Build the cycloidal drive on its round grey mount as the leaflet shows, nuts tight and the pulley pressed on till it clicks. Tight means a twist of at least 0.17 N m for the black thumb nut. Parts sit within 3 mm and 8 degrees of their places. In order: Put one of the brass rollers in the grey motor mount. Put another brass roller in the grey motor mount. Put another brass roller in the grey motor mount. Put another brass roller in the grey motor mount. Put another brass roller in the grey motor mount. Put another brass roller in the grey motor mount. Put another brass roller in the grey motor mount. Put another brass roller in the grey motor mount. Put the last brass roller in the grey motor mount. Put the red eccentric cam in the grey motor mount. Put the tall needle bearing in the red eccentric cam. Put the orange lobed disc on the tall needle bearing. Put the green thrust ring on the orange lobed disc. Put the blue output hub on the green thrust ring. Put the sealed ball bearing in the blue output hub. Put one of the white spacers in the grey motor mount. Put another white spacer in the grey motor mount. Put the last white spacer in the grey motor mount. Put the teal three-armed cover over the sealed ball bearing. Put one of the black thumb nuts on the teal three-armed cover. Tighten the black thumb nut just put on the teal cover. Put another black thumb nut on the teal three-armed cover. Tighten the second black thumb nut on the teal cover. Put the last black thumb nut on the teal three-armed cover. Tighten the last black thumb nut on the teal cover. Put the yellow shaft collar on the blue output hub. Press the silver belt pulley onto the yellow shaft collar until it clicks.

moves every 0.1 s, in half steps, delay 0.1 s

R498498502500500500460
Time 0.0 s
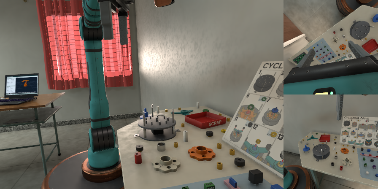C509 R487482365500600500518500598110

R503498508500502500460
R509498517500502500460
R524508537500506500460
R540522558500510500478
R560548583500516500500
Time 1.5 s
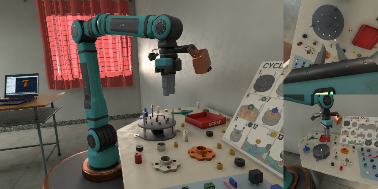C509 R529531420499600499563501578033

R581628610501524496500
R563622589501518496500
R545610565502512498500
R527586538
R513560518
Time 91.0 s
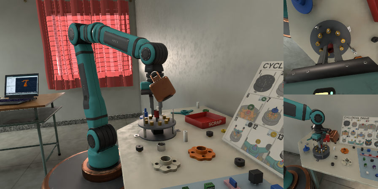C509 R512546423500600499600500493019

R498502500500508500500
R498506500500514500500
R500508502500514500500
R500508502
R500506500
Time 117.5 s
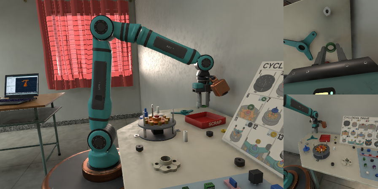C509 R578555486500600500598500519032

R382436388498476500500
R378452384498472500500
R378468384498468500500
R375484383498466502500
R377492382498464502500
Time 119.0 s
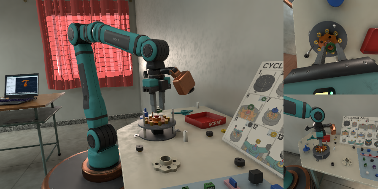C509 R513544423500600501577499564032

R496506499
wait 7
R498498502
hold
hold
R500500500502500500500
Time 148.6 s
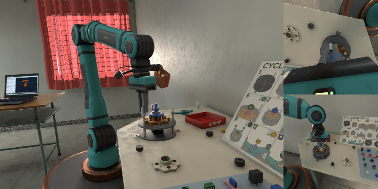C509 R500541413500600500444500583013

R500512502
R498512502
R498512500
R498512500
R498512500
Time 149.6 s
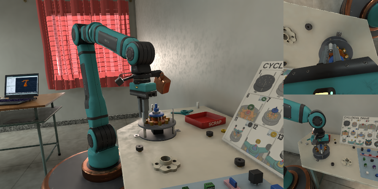C509 R500547413500600500444500583013

R498514500
R498514500
R498512500
R498508502
hold
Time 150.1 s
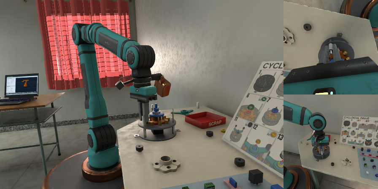C509 R500550413500600500444500583013

hold
hold
R498498500500500500510
R498498500500500500507
hold
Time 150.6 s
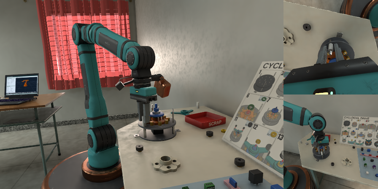C509 R500550413500600500444500583020

hold
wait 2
R498486502
R498468502
R499438504
R502416512500502500500
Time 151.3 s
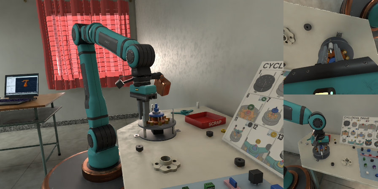C509 R500546413500600500444500583020

R507410531500508500500
R511418555500514500513
R519444588500522500500
R525468617500530500500
R533486640500540500500
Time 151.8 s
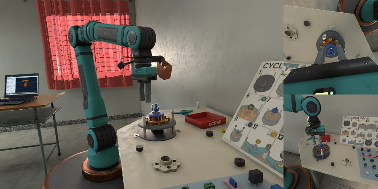C509 R503531426500600499454500589033

R535496652502548498500
R535500652502552498500
R532502647502552498500
R532510643502552498500
R531522639502552498500
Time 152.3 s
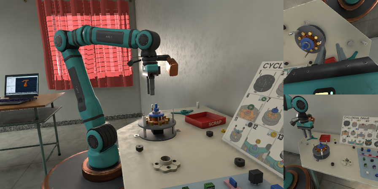C509 R510531456500600499488501599033

R531540637502550498500
R533560637502544500500
R532580635504540499500
R531590627504534497500
R525592613504530497500
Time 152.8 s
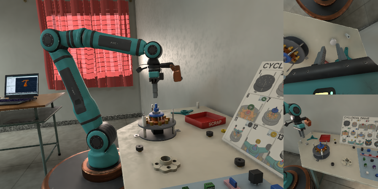C509 R517544484499600499520501598033

R518574586502522498500
R512552559502516500500
R507528531
hold
hold
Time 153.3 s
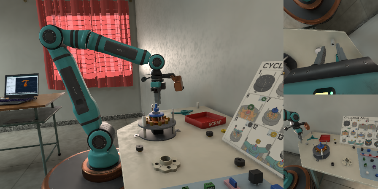C509 R520554496499600499531501595033

hold
hold
R499504504
R497512507
R497528509
R497538509
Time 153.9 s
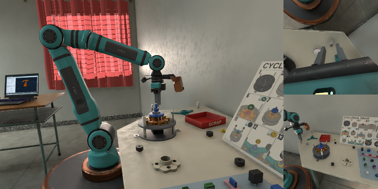C509 R520556497500600500531500595033

R497538507
R499528504
R498516502
R498506500
R498500500500500498500
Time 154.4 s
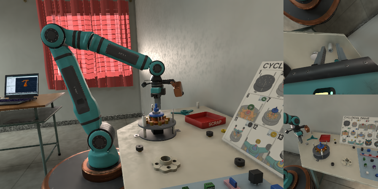C509 R520562498500600500531500595033

R498498500500500498466
hold
hold
hold
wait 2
R498486498
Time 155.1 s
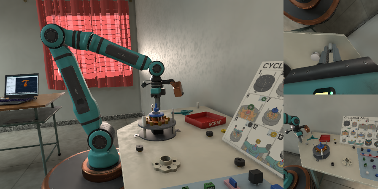C509 R520562498500600500531500595014

R497468494500502500500
R494438479500510500500
R491412457500520500500
R485390423500532500500
R479382396500544500500
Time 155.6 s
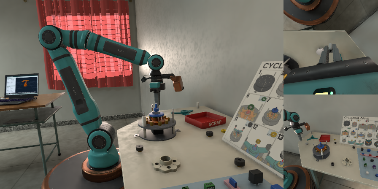C509 R519550492501600500540499592014

R475398374498554500500
R474420366498562500500
R473448363496564503500
R473470359498566502500
R473488359498564502500
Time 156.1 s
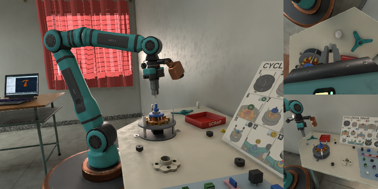C509 R514534465501600501574499567014

R474496364498560500500
R476498378496552501500
R480500404496540503500
R485502434496528503500
R492504463
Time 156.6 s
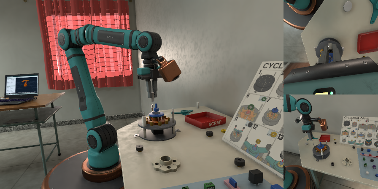C509 R510533442500600501593499537014

R495504483
hold
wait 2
R500500500
R498504500
R498506500
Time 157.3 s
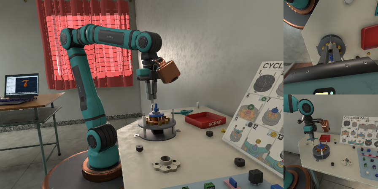C509 R509534440500600500594500535014

R498510500
R498508500
R500508500
hold
R498502498
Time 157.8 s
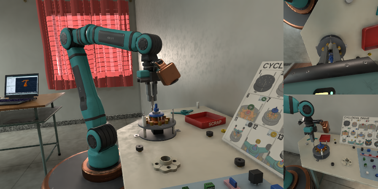C509 R509536439500600500594500535014

R498502498
R498506498
R500510498
R500512498
R500514498
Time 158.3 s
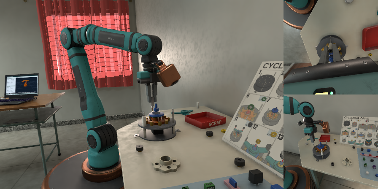C509 R509538439500600500594500535014

R498512500
R498508502
R497504505
R497502507
R497504505
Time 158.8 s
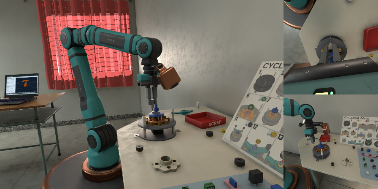C509 R509540440500600500594500535014

R498508500
R500512498502500500500
R500514498
R498512500
R498512500
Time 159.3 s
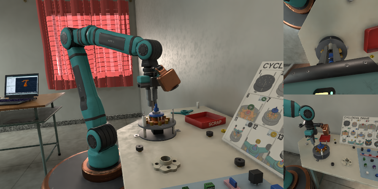C509 R509542440500600500594500534014

R498512500
R498512500
R498512500
R498512500
R498512500
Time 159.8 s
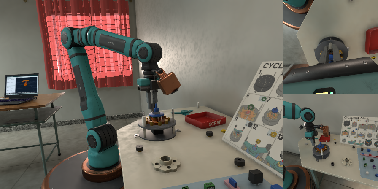C509 R509545440500600500594500534014

R498512500
R498514500
R498514502
R498514502
R498512502
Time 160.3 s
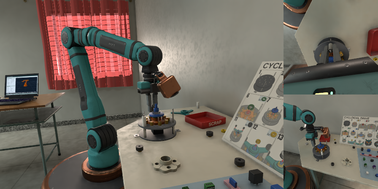C509 R509548440500600500594500534014

R498508500
hold
hold
hold
R498498500500500500510
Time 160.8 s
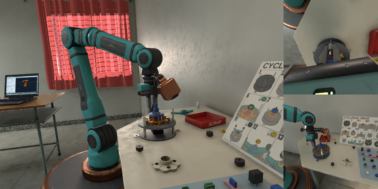C509 R509550440500600500594500534014

R500498500500500500507
hold
hold
R498498500
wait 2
R498486500
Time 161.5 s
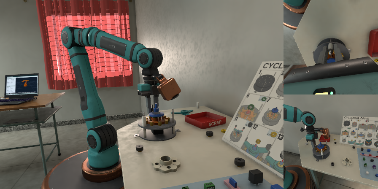C509 R509550440500600500594500534021

R500470502
R501442504
R503426508
R515428520
R534442535500502500500
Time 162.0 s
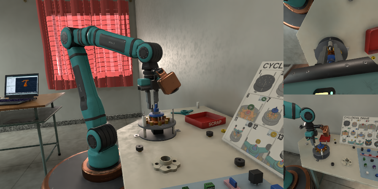C509 R510541440500600500594500534021

R559466561500504500500
R580484582500506500513
R598494603502506500500
R610498614502508500500
R615500621502510500500
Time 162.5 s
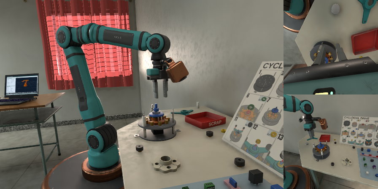C509 R525535455500600499595501531034

R618500622502512498500
R618500624502512498500
R618500624502514498500
R618506624502514500500
R620516624502512500500
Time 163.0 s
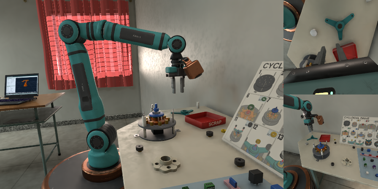C509 R549535480500600499597500523034

R619540622502510500500
R615562621502510498500
R605580608502508498500
R588586593504506497500
R564572568
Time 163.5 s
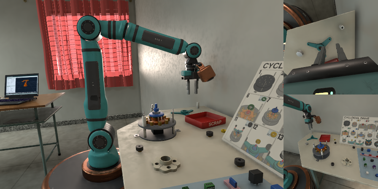C509 R573546505500600499599501516034

R542552546502504500500
R522526525
hold
R502502502502500498500
hold
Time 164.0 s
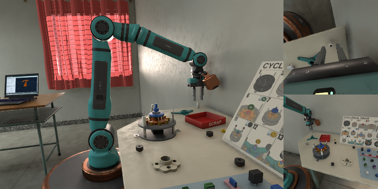C509 R580554513499600499599501514034

hold
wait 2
R498498498
R497498496
hold
hold
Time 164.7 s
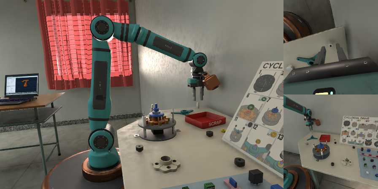C509 R580555513500600500599500514034

hold
R498504500
R498512500
R498528500
R498536500
R498536500
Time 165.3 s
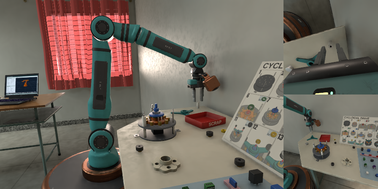C509 R580558513500600500599500514034

R500526500500500500500
R498514498
hold
hold
R498498500500500500466
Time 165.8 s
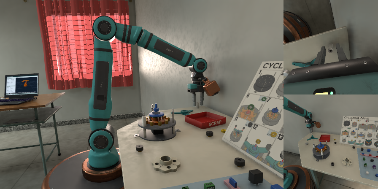C509 R580562513500600500599500514034

hold
hold
hold
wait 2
R497486496
R495468493500498500500
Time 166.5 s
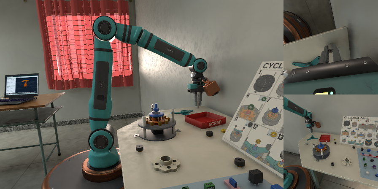C509 R580562513500600500599500514013

R486438476500494500500
R472410456500490500500
R455388422500484500500
R440380396500478500500
R426394370500470500500
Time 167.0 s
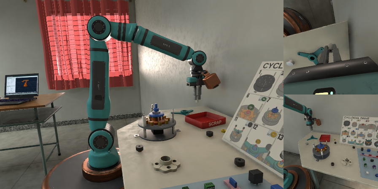C509 R576547504500600500598500521013

R418416358498462500500
R414448348498454500500
R412474346498448500500
R412490346498444500500
R412498346498444500500
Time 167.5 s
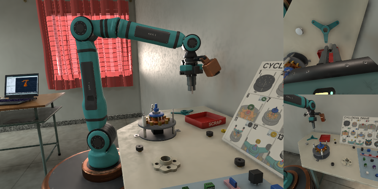C509 R559534474500600501587499549013

R412498346496444501500
R412500346496444501500
R412500346498448500500
R414498348498454500500
R418500358498462500500
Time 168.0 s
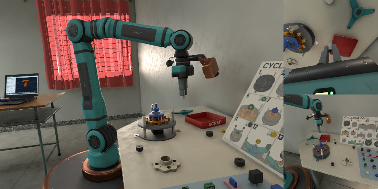C509 R542533443501600501561499579013

R426500370496468501500
R440500396498476502500
R457500424498482502500
R474502456
R487504480
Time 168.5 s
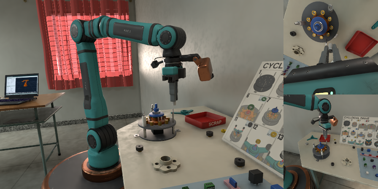C509 R529533419500600501545499590013

R495504493
hold
hold
hold
R498498502
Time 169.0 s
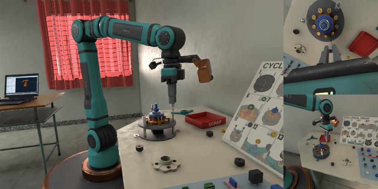C509 R528534418500600500544500590013

hold
hold
hold
R499498504
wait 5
R498502502
R498506502
R498510502
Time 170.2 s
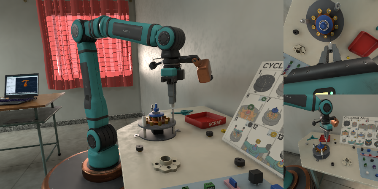C509 R528535418500600500544500590013

R500508502
R500506502
hold
R500502498
R500506498
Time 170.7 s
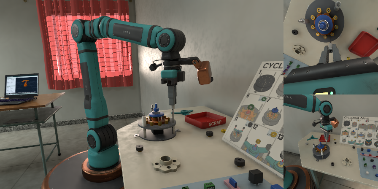C509 R528536418500600500544500590013

R500510498
R500510502
R500512502
R500512502
R498510502
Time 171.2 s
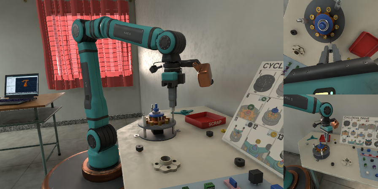C509 R528539418500600500544500590013

R496506503
R494504503
R492502503
R496504503
R498508502
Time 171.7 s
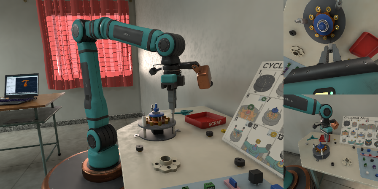C509 R528540418501600500544500590013

R500512502
R500512502
R498512502
R498512502
R498512502
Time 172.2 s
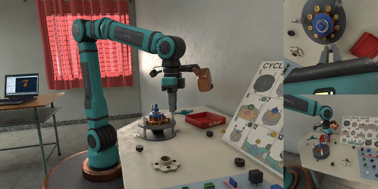C509 R528543418500600500544500590013

R498512502
R498512500
R498512500
R498512502
R498512502
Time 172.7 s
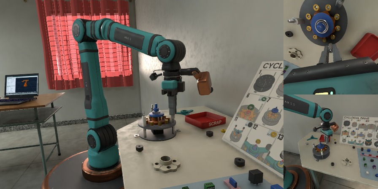C509 R528546418500600500544500590013

R498512502
R498512502
R498512502
R498512502
R498508502
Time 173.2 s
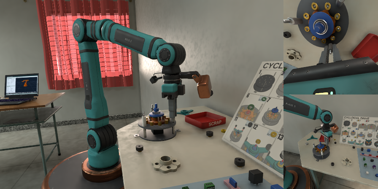C509 R528549418500600500544500590013

R498504502
hold
hold
R498498502500500500510
R498498502500500500507
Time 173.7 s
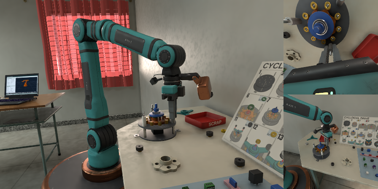C509 R528550418500600500544500590024

hold
hold
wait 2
R498486502
R498468502
R499438506
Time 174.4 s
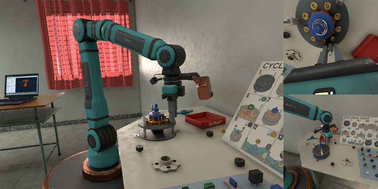C509 R528548418500600500544500590020

R502414512
R509406531
R519414554500502500538
R533438588500504500500
R543464614500506500500
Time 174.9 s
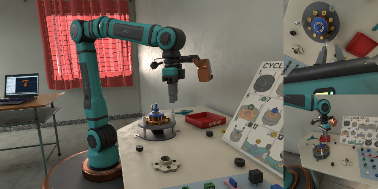C509 R531532426500600500544500590048

R553490637500508500500
R557512651502510500500
R559538659502510500500
R559564661502510498500
R559592661502510498500
